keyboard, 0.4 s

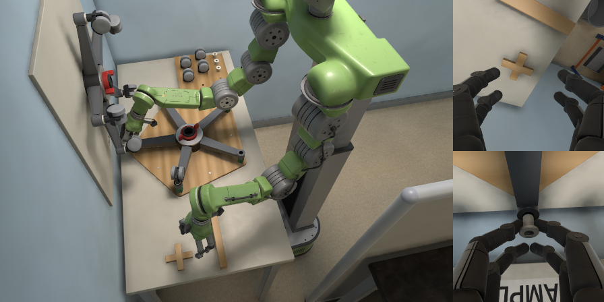R -414 1168 865, -47 87 -13, 20 -3 -98, 11, tips 18 -13 147, 18 14 147, -18 9 144, -18 -7 144. L -98 1120 407, -17 98 -11, 55 0 -83, 78, tips 18 47 146, 18 -47 147, -18 -47 146, -18 47 147. Base. Camera 1259, 1 82 57, 100 -1 0

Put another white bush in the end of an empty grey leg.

R> d1 f2 x11
